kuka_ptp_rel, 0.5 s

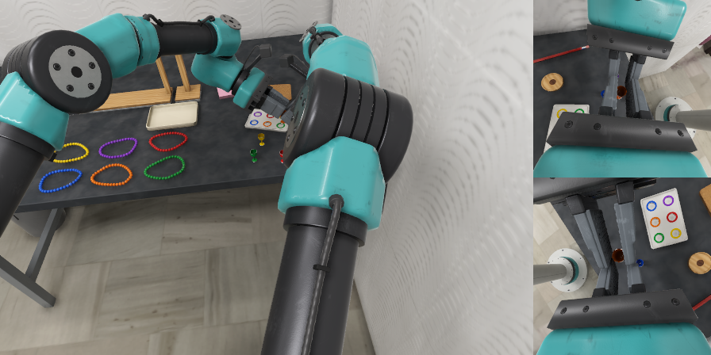R joints -13 65 50 22 63 91, 796 6 917, -2 65 -76, 100 3 0, 17. L joints -5 63 52 44 67 77, 795 33 939, 3 -87 -50, -100 -3 -1, 17. Camera 168 -217 1431, 61 29 -74, 37 -93 -6

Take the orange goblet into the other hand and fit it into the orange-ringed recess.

R: GRIP(30.0)
L: GRIP(15.9)
